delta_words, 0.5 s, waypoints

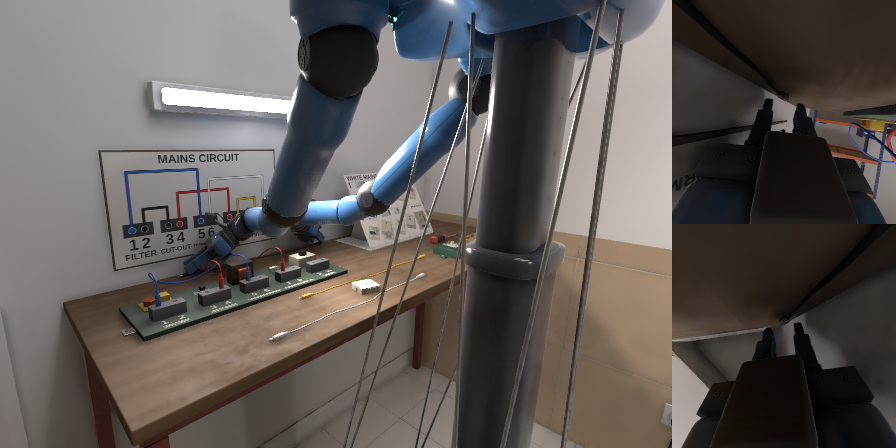R -68 354 1337, 37 56 74, -90 0 44, 28. L -419 354 1000, -76 56 -33, 40 0 -92, 31. Base. Camera 384, 0 22 98, 100 -1 0

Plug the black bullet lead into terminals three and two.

R right 1 down 13 tipaway 0 L down 13 away 1 tipaway 0 B500500500
